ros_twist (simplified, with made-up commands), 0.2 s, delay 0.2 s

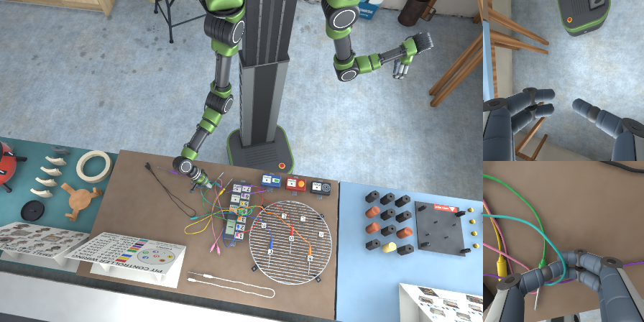R 417 -440 868, 0 0 -100, -55 -84 0, 0, tips 0 -2 127, 12 1 130, -12 0 130. L 99 663 1090, 24 -18 -96, -91 30 -28, 23, tips 0 21 129, 12 -20 131, -12 -19 131. Base. Camera 988 -344 2389, -40 8 -91, 20 98 0

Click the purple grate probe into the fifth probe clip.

right_twist: {linear: {x: 0.008, y: -0.005, z: 0.053}, angular: {x: 0.00, y: 0.01, z: 0.20}}
right_gripper: {position: 0.000}
right_thumb: {thumb_x: 0.000, thumb_y: 0.000, thumb_z: 0.000}
right_index: {index_x: 0.000, index_y: 0.000, index_z: 0.000}
right_middle: {middle_x: 0.000, middle_y: 0.000, middle_z: 0.000}
left_twist: {linear: {x: 0.000, y: 0.000, z: 0.000}, angular: {x: 0.00, y: 0.00, z: 0.00}}
left_gripper: {position: 0.023}
left_thumb: {thumb_x: 0.000, thumb_y: 0.000, thumb_z: 0.000}
left_index: {index_x: 0.000, index_y: 0.000, index_z: 0.000}
left_middle: {middle_x: 0.000, middle_y: 0.000, middle_z: 0.000}
cmd_vel: {linear: {x: 0.000, y: 0.000}, angular: {z: 0.00}}
